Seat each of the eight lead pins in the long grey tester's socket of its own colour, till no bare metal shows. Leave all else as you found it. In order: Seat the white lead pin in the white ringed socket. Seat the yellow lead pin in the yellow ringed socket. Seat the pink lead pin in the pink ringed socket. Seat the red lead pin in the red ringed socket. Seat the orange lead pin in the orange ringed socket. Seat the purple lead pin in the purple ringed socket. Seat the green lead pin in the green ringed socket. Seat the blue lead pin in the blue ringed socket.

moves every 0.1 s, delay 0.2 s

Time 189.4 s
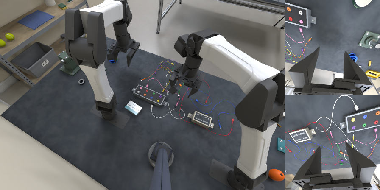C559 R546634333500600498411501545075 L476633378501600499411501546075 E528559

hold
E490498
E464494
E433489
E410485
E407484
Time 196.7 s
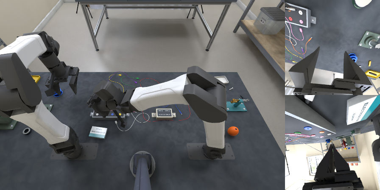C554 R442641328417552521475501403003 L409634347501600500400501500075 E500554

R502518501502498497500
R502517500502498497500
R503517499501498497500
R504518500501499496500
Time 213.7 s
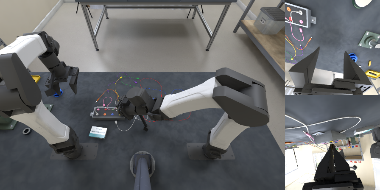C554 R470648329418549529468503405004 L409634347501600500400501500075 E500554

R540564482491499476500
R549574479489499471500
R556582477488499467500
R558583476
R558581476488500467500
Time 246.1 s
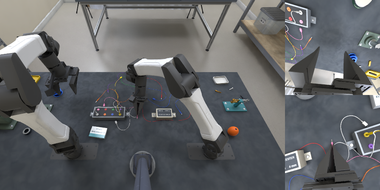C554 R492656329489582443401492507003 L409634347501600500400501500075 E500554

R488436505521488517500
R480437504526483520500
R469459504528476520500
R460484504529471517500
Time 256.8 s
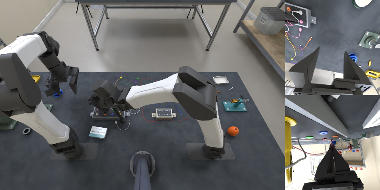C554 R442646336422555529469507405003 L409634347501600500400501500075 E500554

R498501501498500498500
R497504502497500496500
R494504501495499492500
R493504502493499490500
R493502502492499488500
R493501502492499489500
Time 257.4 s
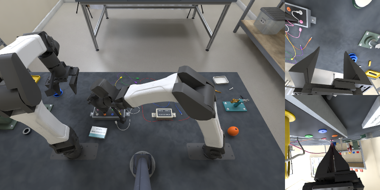C554 R441646337425561527470506405003 L409634347501600500400501500075 E500554

R494500502493499491500
R494499501495499494500
R495498501496500496500
hold
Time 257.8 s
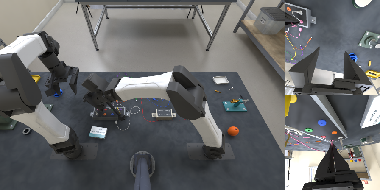C554 R441647337435573521472502404003 L409634347501600500400501500075 E500554

hold
R497501502499500500500
hold
hold
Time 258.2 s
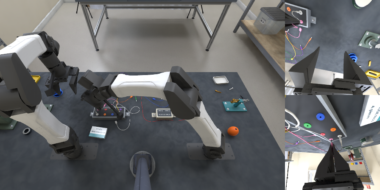C554 R440646337436575519472501404003 L409634347501600500400501500075 E500554

hold
R500508501500499499500
R501513501501497498500
R503516501
R505518501501498497500
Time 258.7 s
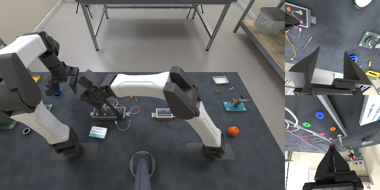C554 R440646337437575519473502404003 L409634347501600500400501500075 E500554

R506519500499499496500
R506518499498500495500
R505518499
hold
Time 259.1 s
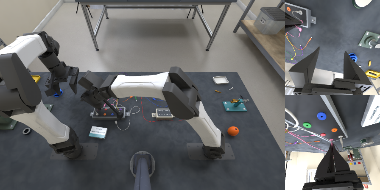C554 R439647337436574519474503403003 L409634347501600500400501500075 E500554

R504517500
R503517500
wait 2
R508522497497500495500
R513529495496500493500
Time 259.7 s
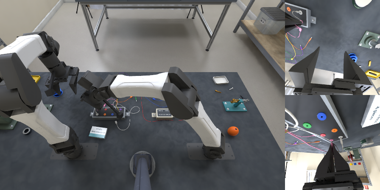C554 R439647338436575519474503403003 L409634347501600500400501500075 E500554

R519539493495500490500
R525549491494500487500
R531557489493500484500
R536563487492500481500
R537562487
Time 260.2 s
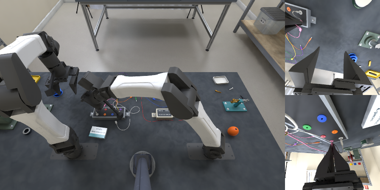C554 R439649337436575519475503403003 L409634347501600500400501500075 E500554

hold
hold
R519531494496500490510
R505505500499500498500
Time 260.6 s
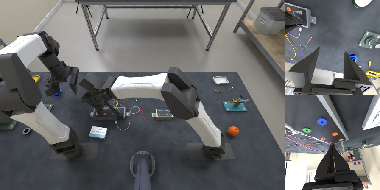C554 R439650337436574519475503403003 L409634347501600500400501500075 E500554

R501498502500500501500
R500498501500499501497
R500498501
hold
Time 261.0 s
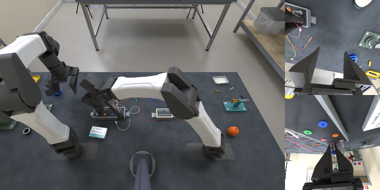C554 R440650338436574519474503403013 L409634347501600500400501500075 E500554

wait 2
R503486502500501501500
R507473503499502502503
R516458503495506500500
R526448505491510497500
R542455514485517494500
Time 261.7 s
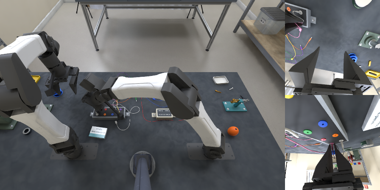C554 R441648338436575519474502404014 L409634347501600500400501500075 E500554

R559473521480522490505
R571490524476527488500
R573499523475529488500
R570499520474531489500
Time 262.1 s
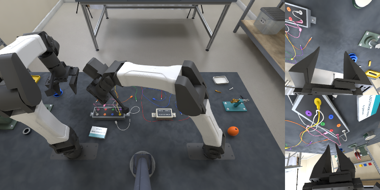C554 R457638342448584516455489412019 L409634347501600500400501500075 E500554

R570501518473531489500
R572508518472533488500
R572512519471534488500
R568512521472534490500
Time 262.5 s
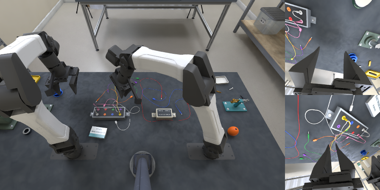C554 R480640350465594504425474439019 L409634347501600500400501500075 E500554

R565509523472534492500
R564509523472534492500
R563508523472534493500
R558507521475533495500
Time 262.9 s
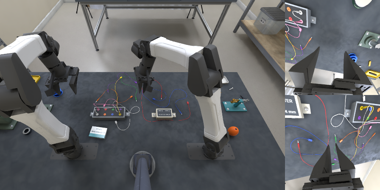C554 R503643358474595486406471482019 L409634347501600500400501500075 E500554

R551507517477530496500
R538509510480525497500
R525513504483519497500
R514514503488513498500
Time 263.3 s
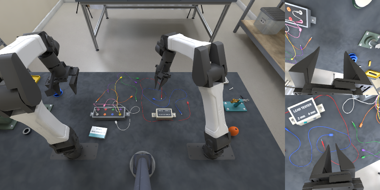C554 R522646364472591469405479524019 L409634347501600500400501500075 E500554

R506513503492509499500
R502510502
R500507501497503500500
hold
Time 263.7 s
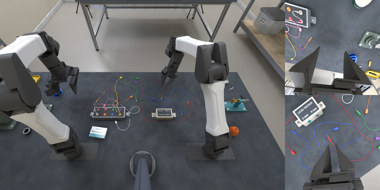C554 R527649366469588463409485540019 L409634347501600500400501500075 E500554

hold
R498505494495501499500
R496507487492500498500
R495511480488500497500
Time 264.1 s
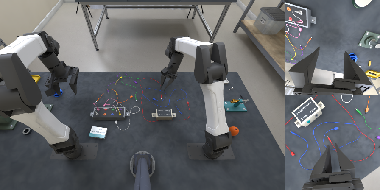C554 R527650365469587462410485540019 L409634347501600500400501500075 E500554

R494515477487499497500
R494520482
R495523490
R496522495496500500500
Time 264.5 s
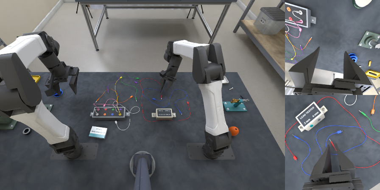C554 R526653360472584453409492540019 L409634347501600500400501500075 E500554

R497519496497500500500
R499517496497499499500
R501517496498499498481
R502518497
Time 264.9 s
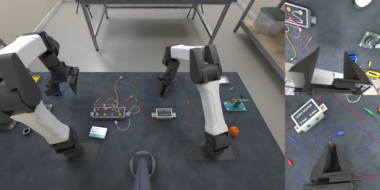C554 R525658360472583451409493540019 L409634347501600500400501500075 E500554

R501519498499499498500
hold
hold
R499500498503497500500
R496482499508494502500
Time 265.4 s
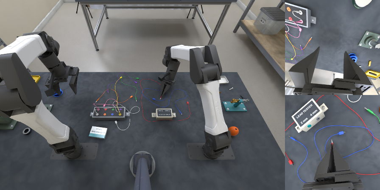C554 R526658359473583451409494540003 L409634347501600500400501500075 E500554

R489469499516488504500
R480461499524482506500
R467465495530475508500
R455475491533471509500
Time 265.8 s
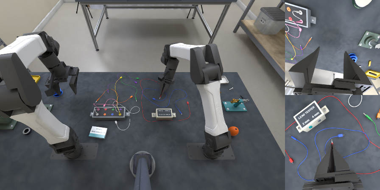C554 R523652359475587458405487529003 L409634347501600500400501500075 E500554

R448484486533468509500
R446490482532467509500
R446491482532468510500
R446490482532469512500
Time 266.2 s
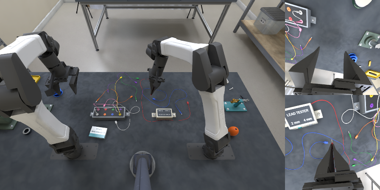C554 R506645355475596485405473487003 L409634347501600500400501500075 E500554

R446489482533469514500
R445489481534470515500
R443490480534471515500
R440490479534472516500
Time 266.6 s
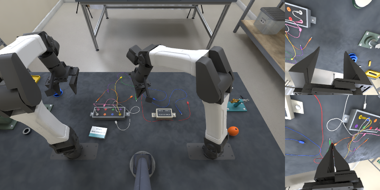C554 R487643349461592510422473444003 L409634347501600500400501500075 E500554

R437489478533473518500
R437489476532475519500
R443495476529478517500
R452503477526481515500
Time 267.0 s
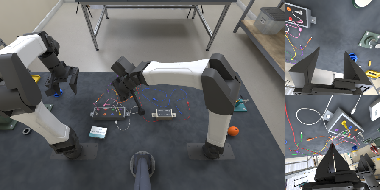C554 R466642342439575526448487416003 L409634347501600500400501500075 E500554

R466508482520485512500
R479513488515489510500
R490517491509492506500
R497518493505494502500
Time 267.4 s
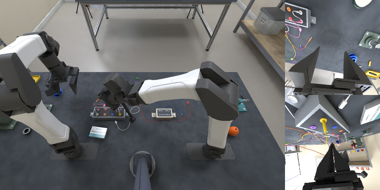C554 R453641336422555530466503406003 L409634347501600500400501500075 E500554

R500515495
hold
hold
hold
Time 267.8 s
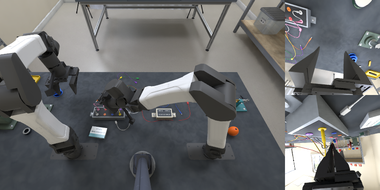C554 R452644336420552530469506405003 L409634347501600500400501500075 E500554

R501510498
R501513500500499498500
R502517499500499497500
R503518497499499496500
R502517498
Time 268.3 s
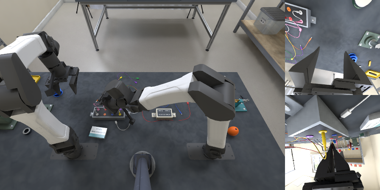C554 R452646336420553529469507405003 L409634347501600500400501500075 E500554

R502518499
R501518499
R502518498499499496500
R503517498
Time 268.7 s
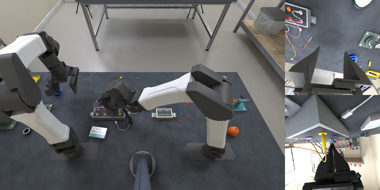C554 R451646336420551530469507405003 L409634347501600500400501500075 E500554

R502517497499499496500
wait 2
R510528495497500493500
R518539492495500490500
R525550489493500487500
R531560485491500483500
R538571483490500478500
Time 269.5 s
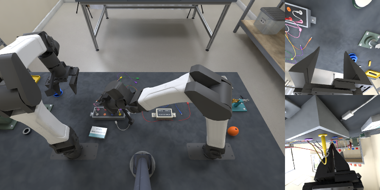C554 R451647336420551530469507405003 L409634347501600500400501500075 E500554

R545580481488500474500
R546581481
R546580480
hold
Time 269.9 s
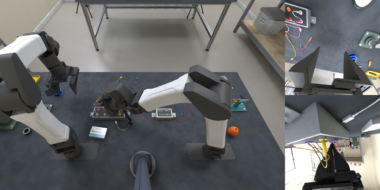C554 R452649336419551530469506405003 L409634347501600500400501500075 E500554

hold
R524539492494500486510
R506506500499500497500
R502499500499499500500
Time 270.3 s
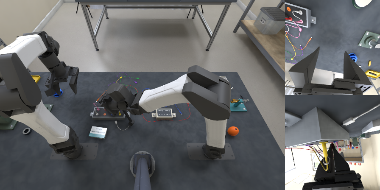C554 R452649336419550530469506405003 L409634347501600500400501500075 E500554

R501498500
R501499500
R501499501500500500500
hold
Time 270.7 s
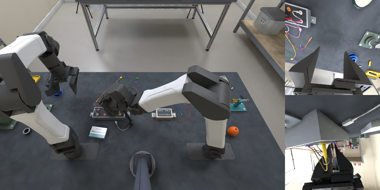C554 R452649336419550529469506405013 L409634347501600500400501500075 E500554

hold
R502488501 L503502501496504501460
R504476501500501501500 L508505503492510502460
R511461502499502499500 L520512507486518504460
R520450503498504497500 L533518513482525506469
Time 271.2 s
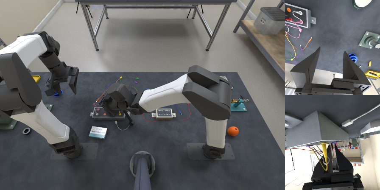C554 R453647336419551529469506405013 L410634347500600496400500503049 E500554

R540454503496507492500 L543522515478532508500
R561467501494510488531 L548524516476537511500
R575480499492512484500 L549527515477538512500
R580489498490513483500 L547530513481536512500
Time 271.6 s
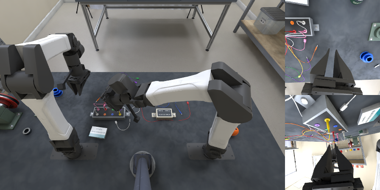C554 R464636336426560531464505407022 L423641351488596475407498536018 E500554

R584495494488513482500 L536530510484528511500
R586498492487513481500 L524528507487521509500
R589498493487513482500 L513522505490513507500
R590498495488512482500 L505515503492508505500
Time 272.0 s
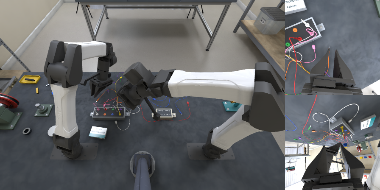C554 R490632335444576532453502412044 L436651355466587465425497566018 E500554

R583498494489511485500 L501508502
R572498492490510487500
R555495493491508491500
R540494496493507493500
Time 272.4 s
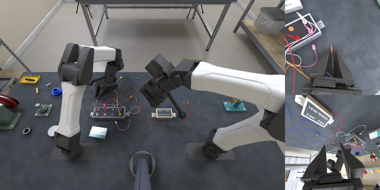C554 R518631334463589528441501419044 L437655356461584462429499571018 E500554

R526496498494506494500
R515498500496505495500
R507497502
hold
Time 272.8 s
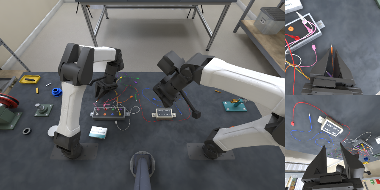C554 R529631332473594523435500424044 L438655356461584462429499571018 E500554

hold
hold
R501499503 L498508498498499500500
L497515496498497500500
L498518495498497500500
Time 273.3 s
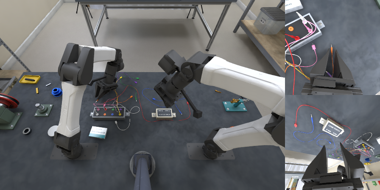C554 R530631333474594523435500424044 L437655356461584462429499570018 E500554

R500499502 L497516495498497500500
L499515497498497499500
L500518498499497498482
L501519499
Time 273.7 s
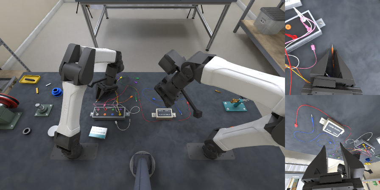C554 R530631333474594523434500424044 L437658355462584461428500569018 E500554

L502519499
L501519500500497498500
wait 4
L500500499504498500500
L500481498509499503500
L503465495519498506500
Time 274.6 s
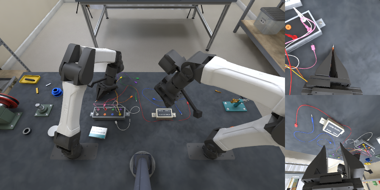C554 R530631333474594523434500424044 L437658355462584461428500569004 E500554

L508455494530496509500
L514457486539494512500
L516466477543492514500
L514477472545490511500
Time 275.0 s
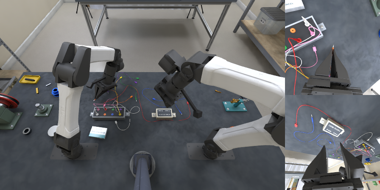C554 R530631333474594523434500425044 L438648353456587477426479564004 E500554

L513482473546490506500
L512484476548490499500
L512484478548491492500
L513486477546491486500
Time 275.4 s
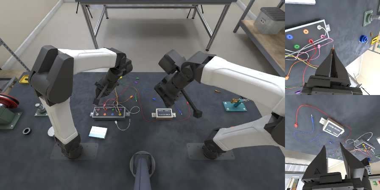C554 R530631333474594523434500425044 L444640344446582517425444535004 E500554

L513487476545492481500
L511488475542493478500
L509491476538494475500
L510502480534496472500
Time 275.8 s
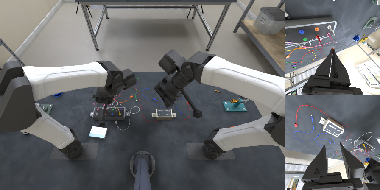C554 R530631333474594523434500425044 L449635336455571554414449496004 E500554

L511514485529498471500
L508525490522499476500
L504528495515500482500
L501524498509500489500
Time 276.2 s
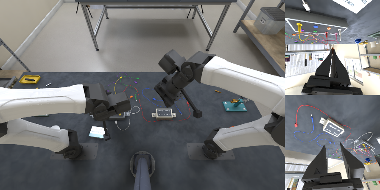C554 R530631333474594523434500425044 L453636329473558577404485478004 E500554

L500516499506500494500
L500508500
hold
hold
